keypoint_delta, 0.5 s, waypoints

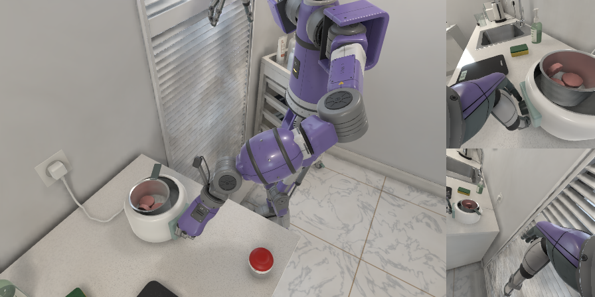R 28 348 925, 0 100 0, -98 0 -22, 96, tips 15 -12 123, 21 106 124, 4 106 125, -13 107 122. L -100 716 430, -22 92 32, 54 -16 83, 24, tips 15 -20 124, 15 -74 125, 7 -44 74, -10 -40 66. Camera 1675, 0 70 71, 100 0 0

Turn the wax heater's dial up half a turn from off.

R500500500 L497501497508494513504500506t500501500i500500500m500500500r500500500
